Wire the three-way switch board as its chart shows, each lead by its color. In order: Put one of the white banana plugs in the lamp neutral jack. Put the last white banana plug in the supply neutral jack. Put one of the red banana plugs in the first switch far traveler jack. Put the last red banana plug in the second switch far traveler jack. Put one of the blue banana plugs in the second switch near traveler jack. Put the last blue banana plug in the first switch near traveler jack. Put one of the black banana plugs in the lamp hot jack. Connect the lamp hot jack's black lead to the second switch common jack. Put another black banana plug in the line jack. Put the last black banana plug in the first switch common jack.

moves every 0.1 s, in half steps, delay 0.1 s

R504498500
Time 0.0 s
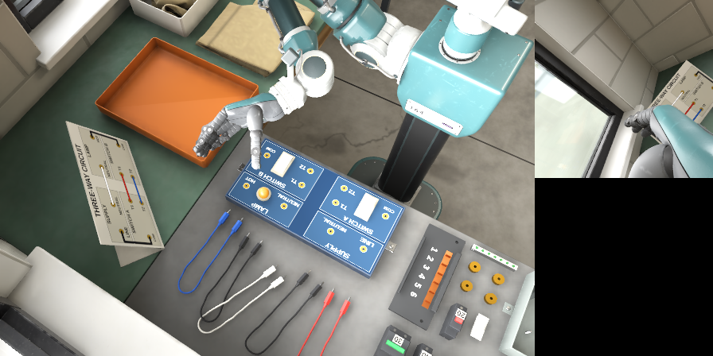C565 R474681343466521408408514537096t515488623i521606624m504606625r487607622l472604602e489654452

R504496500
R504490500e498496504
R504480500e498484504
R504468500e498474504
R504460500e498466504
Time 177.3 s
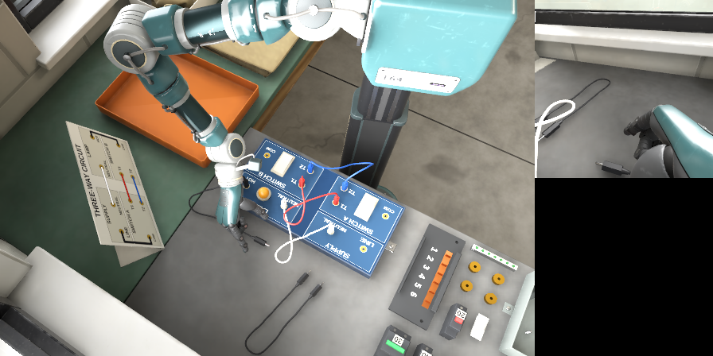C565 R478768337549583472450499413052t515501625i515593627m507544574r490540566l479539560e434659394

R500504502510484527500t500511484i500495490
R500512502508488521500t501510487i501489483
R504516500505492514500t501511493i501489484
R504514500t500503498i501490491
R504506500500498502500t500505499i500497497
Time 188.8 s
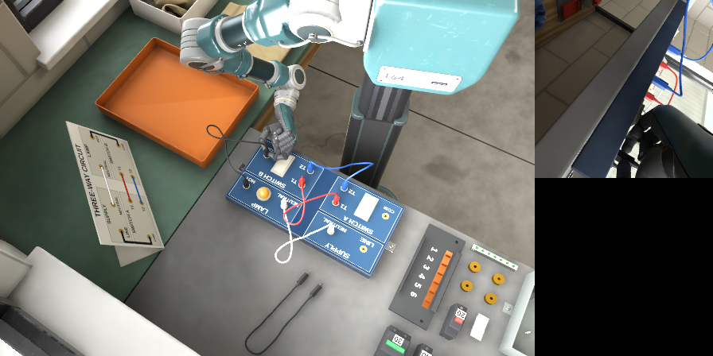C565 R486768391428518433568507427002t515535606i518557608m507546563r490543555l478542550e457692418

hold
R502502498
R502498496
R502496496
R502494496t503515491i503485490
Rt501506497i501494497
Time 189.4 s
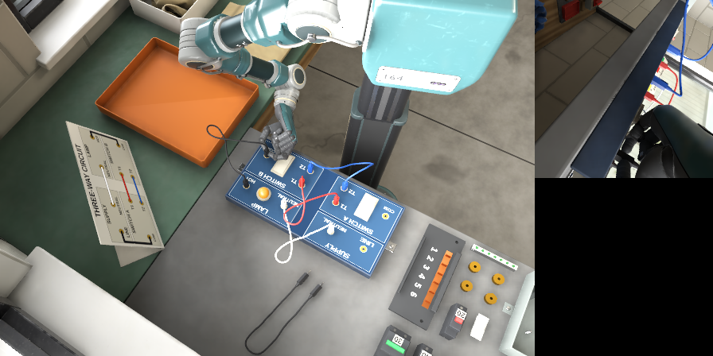C565 R486767391428519434569508428002t516535606i518557608m507546563r490543555l478542550e457692418

Rt499500500i500501500
R502496498t499499500i499502500
Rt499498500i500503500
Rt499497500
Rt499494500i499507500m500499502r500499502l500499501
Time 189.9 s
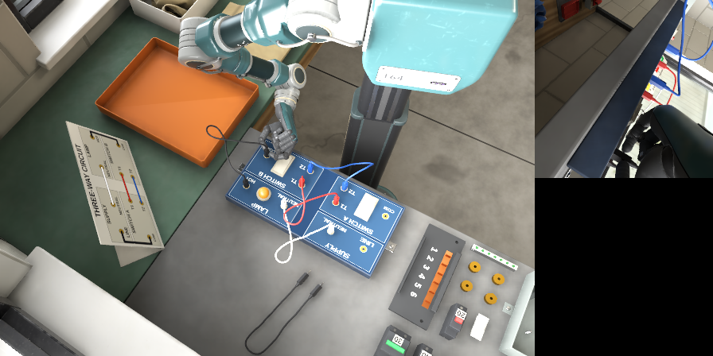C565 R486767391428519433569508428005t516533606i518559608m507546563r490543555l478542550e456692418

Rt500494500m500498506l500499503
Rt501497500i499504500m500498507r500499505l501497504
Rt502501500m500499507l501498505
R502500500t501498500i500503500m500500506r500499507l500499503
R506498502l500500502
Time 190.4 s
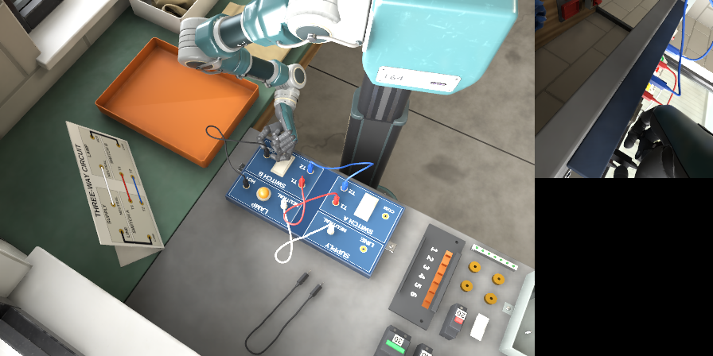C565 R486767391428519433569508428011t517528607i517565608m507543571r490542561l479539555e456692418

R513496509r500499504l500500502e505498512
R523488518502500498500e504492522
R528480524506500495500r500500501l501500502e498486522
R528464524513500485500
R524452520520500478500m500500501l500500502
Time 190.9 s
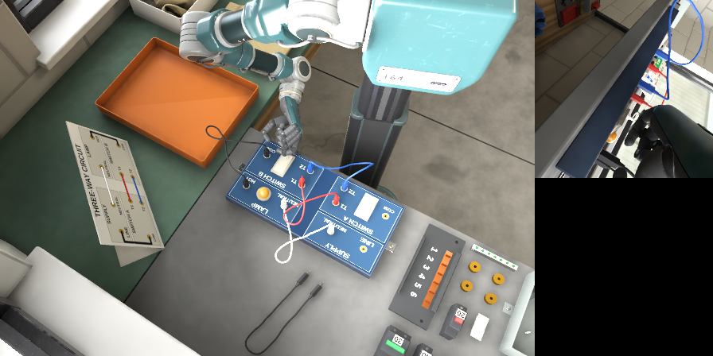C565 R490764395428522434569508428016t517525606i517568608m507544574r490540566l479539558e457691421

R517448513524498472500
R511452507524498474500l500500501
R506470502515498483500
R504488500507500493500
hold
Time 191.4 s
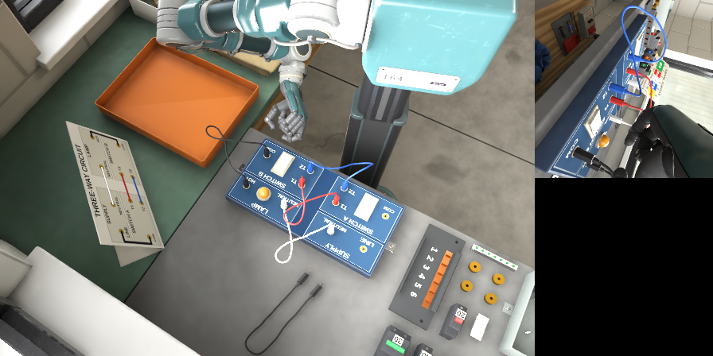C565 R494755398435547440570507429016t517525606i517568608m507544575r490541566l479539560e448678420

hold
hold
Rt500500501i499502502
Rt501494508i498509510
Rt500481516i497522516
Rt500470516i499529513
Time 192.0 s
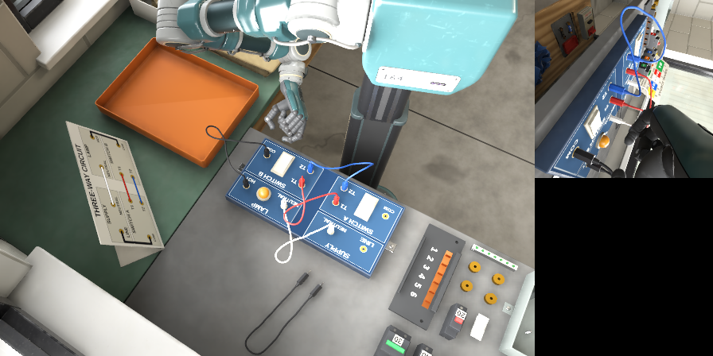C565 R494754398435547440570507429022t517522611i516574615m507544575r490541566l479539560e448678420

Rt498470508i500524506
Ri501515500
hold
Rt499497499
hold
hold
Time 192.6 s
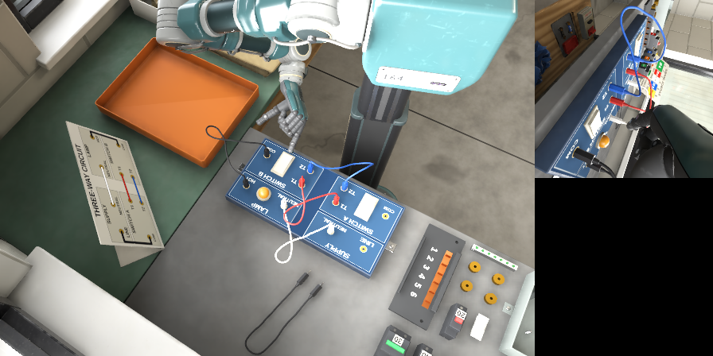C565 R494754398435547440570507429070t515489623i515604624m507544575r490541566l479539560e448678420

hold
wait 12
R502478494t500509502i500497501
R503456486502498496500t500514502i500491501
R502434470509494485500t500516501i500488501
R504428452514488473500t500512500i500490500
